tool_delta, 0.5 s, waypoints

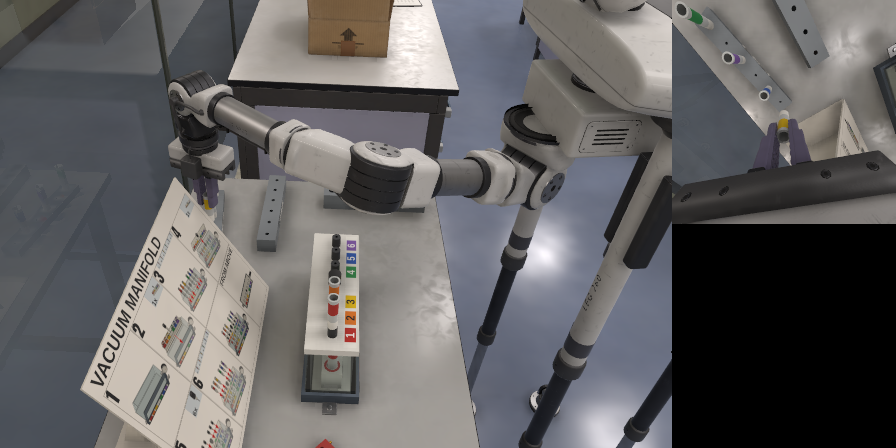R -227 667 870, -1 100 0, 93 1 -37, 13. Base. Camera 827, 2 64 77, 100 -3 0

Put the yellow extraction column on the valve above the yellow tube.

R493575452499501550487 B500500500
